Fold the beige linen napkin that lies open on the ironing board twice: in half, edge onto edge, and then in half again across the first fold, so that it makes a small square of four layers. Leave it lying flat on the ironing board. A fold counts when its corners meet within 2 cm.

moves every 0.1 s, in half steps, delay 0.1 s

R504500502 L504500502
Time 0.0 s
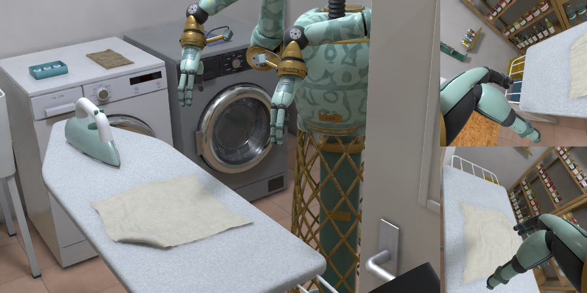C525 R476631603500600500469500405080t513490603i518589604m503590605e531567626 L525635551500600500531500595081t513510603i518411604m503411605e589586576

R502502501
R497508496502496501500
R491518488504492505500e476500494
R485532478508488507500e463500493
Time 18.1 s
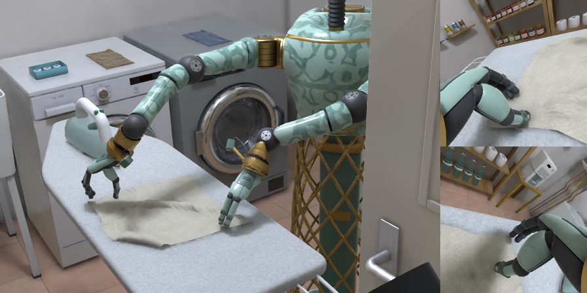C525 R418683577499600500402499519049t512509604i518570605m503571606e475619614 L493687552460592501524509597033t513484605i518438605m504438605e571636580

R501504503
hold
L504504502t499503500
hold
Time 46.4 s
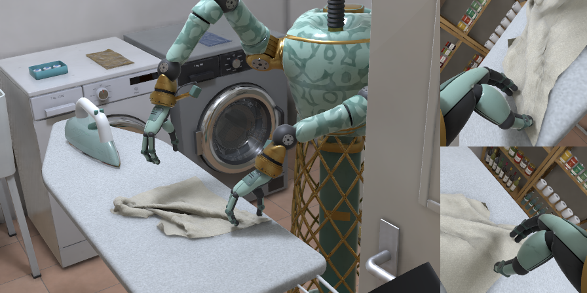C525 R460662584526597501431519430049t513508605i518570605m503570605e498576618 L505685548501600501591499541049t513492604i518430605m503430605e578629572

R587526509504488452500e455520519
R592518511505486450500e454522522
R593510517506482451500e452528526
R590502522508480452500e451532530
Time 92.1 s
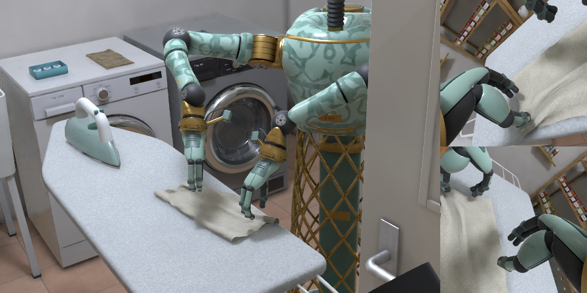C525 R478671563500600501491501400031t512518604i518561605m503561605e468606636 L510681547499600499561501579038t512486604i518435605m503435605e577615572

R525508459498466499500 L508504507500488500500
R527512460500468500500 L505504507500488500500
R528514461497468501500 L505504507500490500500
R528516461496466503500 L505504507500490500500
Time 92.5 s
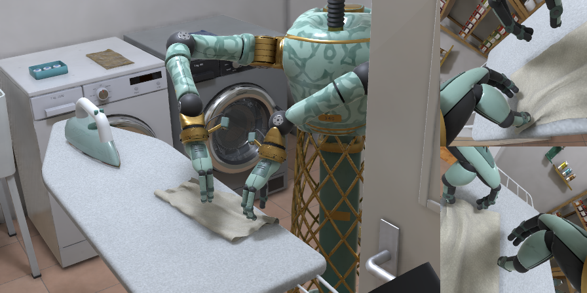C525 R483673553500600501517501401031t512518604i518561605m503561605e471607625 L510682548499600499554501584038t512486604i518435605m503435605e575615573

R528518461496466503500 L508504507500490500500
R529520463496466503500 L508504507500490500500
R530522466495466502500 L508504507500490500500
R530522466495466502500 L506504506500490500500
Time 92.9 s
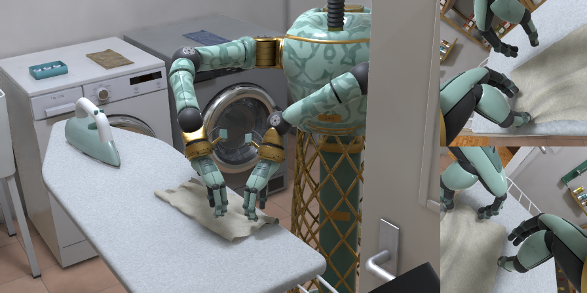C525 R488677543499600499541499409031t512518604i518561605m503561605e474615616 L511683549500600499547501588038t512486604i518435605m503435605e574616574

R527522467496470503500 L505504507500490500500
R523520474496474503500 L505502507500490500500
R516510488497484501500 L506500506
L507500504499498502500
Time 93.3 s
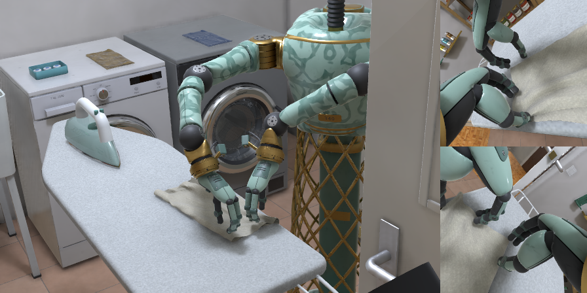C525 R493682535499600496561497421031t512518604i518561605m503561605e482624606 L511684550500600499540501592038t512486604i518435605m503435605e573617575

R504498505
R503498506499500502500
hold
hold
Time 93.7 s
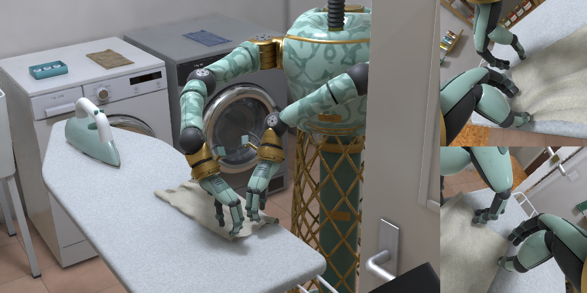C525 R494683534499600495563497422031t512518604i518561605m503561605e483624606 L511684550499600499539501592038t512486604i518435605m503435605e573616575

hold
hold
R506498506
R507498508
hold
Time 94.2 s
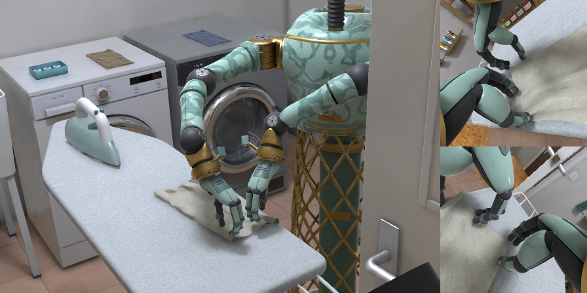C525 R494683535499600495563497422031t512518604i518561605m503561605e482624606 L511684550499600499539501592038t512486604i518435605m503435605e573617575

hold
hold
R504504505 L503504504
R503516504 L502510505501500498500
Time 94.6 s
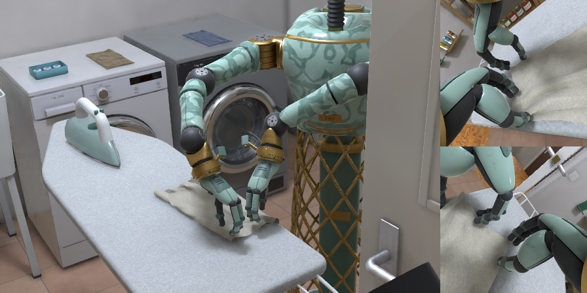C525 R494683535499600495563497422031t512518604i518561605m503561605e482624606 L511684550499600499539501592038t512486604i518435605m503435605e573617575

R501522503499500502500 L502514505
R503520504 L502512505
R504516505
R504510505
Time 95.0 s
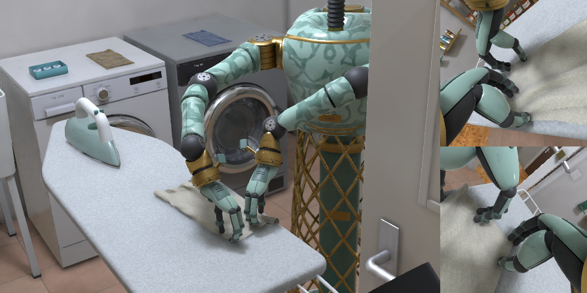C525 R494687534498600495563497422031t512518604i518561605m503561605e483627605 L510687550500600500539500592038t512486604i518435605m503435605e571619576

R506508506
L506504501
hold
L503506499
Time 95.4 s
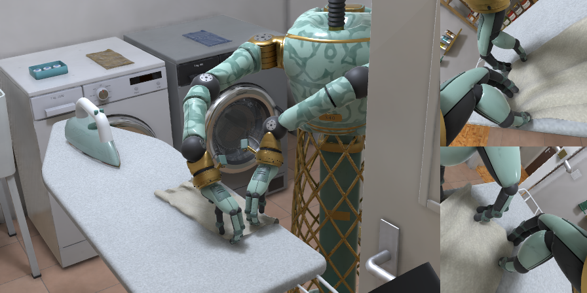C525 R494688535498600495563497422031t511518604i518561605m503561605e484628604 L511687551500600499539501592038t512486604i518435605m503435605e571619576

R503506504t502499501
L502502501
Rt503499501
hold
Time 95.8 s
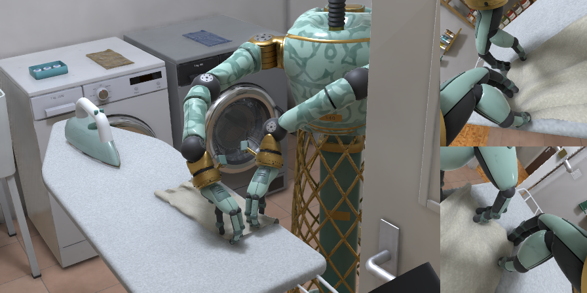C525 R494688534498600495563498422031t512517605i518561605m503561605e485628604 L511688551500600499539500592038t512486604i518435605m503435605e571620576

hold
L502502501
L502504501497498501500
Rt503499500 L504504502
L504506502t501500500
hold
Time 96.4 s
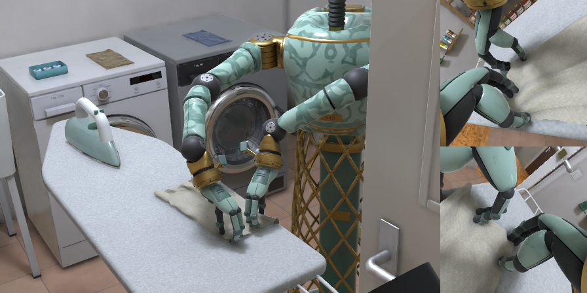C525 R494688535498600495563498422031t512518605i518561605m503561605e485628604 L510688550500600498539502592038t512486604i518435605m503435605e571620577

hold
Rt501504500i500495500m500495500 Lt501495500i500505500m500504500
R502506505 L503504499
R501506507i500495500m500495500 L501506498
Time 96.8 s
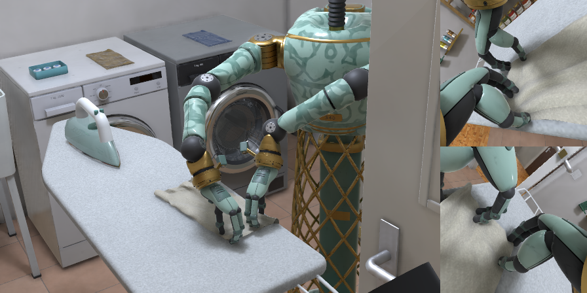C525 R494688535498600495563498422028t512518604i518559605m503559605e485628604 L510688550500600498539501592037t512486604i518437605m503436605e571621577

R499506506t501504500i500495500m500495500 L502506496i500505500m500504500
R499504506t501503500i500495500m500495500 L502506496t501500500m500504500
R499506506t501503501i500495500m500495500 L501506494i500505500m500504500
R498506504t501503501i500495500m500495500 Li500505500m500504500
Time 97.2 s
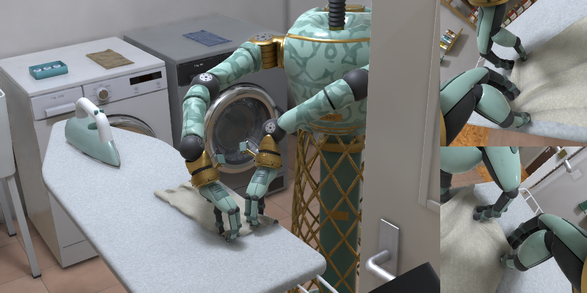C525 R493688536498600495563498422017t512523604i518553605m504553605e484628605 L510688550500600499539501592033t512487604i518442605m503441605e570621577

R498506504i500495500m500495500 L502504496t501499500i500505500m500504500
R499506506t501504500i500494500m500495500 Li500505500m500504500
R499506506t500505500i500494500m500494500 L502506496i500506500m500504500
R497506505i500494500m500494500 L502506496i500506500m500504500
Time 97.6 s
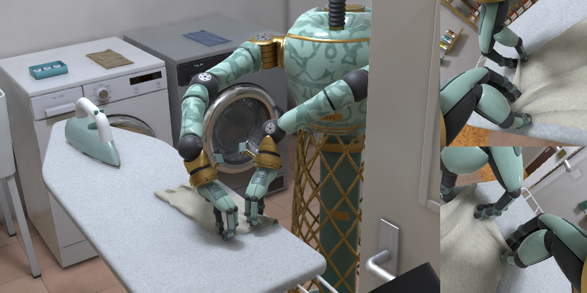C525 R492688536498600495563497422008t512527604i518548606m504548606e483628605 L510688549500600498538502592029t512488604i518446606m503445605e570622577

R497506505t500505500i500492499m500494500 Li500506500m500504501
R499506506t500506500i500495499m500494500 L503506499i500507499m500504500
R499506506t500506500m500494500 L503506499i500503499m500505500
Rt501513496i498488496m500495497 Li500501499m500505500
